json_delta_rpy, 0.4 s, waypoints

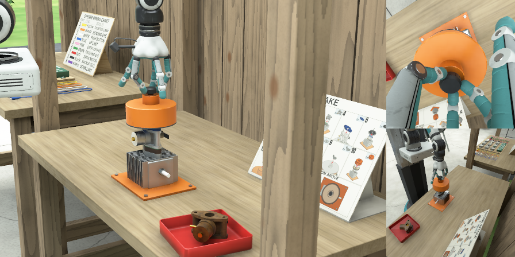R 473 -41 1028, 0 0 -100, 93 38 0, 28, tips 0 -23 146, 96 -32 142, 15 15 146, -9 19 147, -91 -30 144. Base. Camera 31 -1671 1395, 32 91 -28, 94 -33 0

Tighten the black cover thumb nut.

{"arm": {"position": {"x": -0.4, "y": 1.0, "z": 0.0}, "rotation": {"roll": -0.1, "pitch": 0.0, "yaw": -48.6}, "grip": 0.07, "thumb": {"thumb_x": 0.0, "thumb_y": 11.8, "thumb_z": -6.0}, "index": {"index_x": 2.9, "index_y": -1.0, "index_z": -2.1}, "middle": {"middle_x": -13.3, "middle_y": -4.1, "middle_z": -5.5}, "ring": {"ring_x": -1.1, "ring_y": -16.8, "ring_z": -7.2}, "little": {"little_x": 2.0, "little_y": 1.0, "little_z": 1.0}}, "base": {"forward": 0.1, "left": -0.1, "turn_left": 0.0}}
